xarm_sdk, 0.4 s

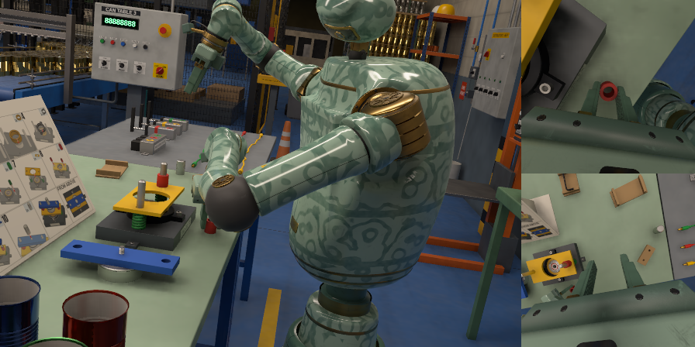R 396 -341 303, 34 -10 -94, -28 -96 0, 42. L 333 -73 24, 3 -32 -95, -100 -9 0, 27. Base. Camera 466 1118 470, -19 -95 -25, -98 16 13
right.set_servo_cartesian([395.9, -340.6, 303.3, -179.9, -20.5, -16.5])
right.set_gripper_position(324)
left.set_servo_cartesian([332.7, -72.7, 23.8, 179.7, -18.5, -84.5])
left.set_gripper_position(209)
base.move(0.0, 0.0, 0.0)

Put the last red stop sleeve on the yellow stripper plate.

right.set_servo_cartesian([395.8, -340.6, 303.3, -179.9, -20.5, -16.5])
left.set_servo_cartesian([333.8, -72.7, 37.4, 179.6, -18.4, -84.2])
left.set_gripper_position(132)
base.move(0.1, 0.1, 0.0)
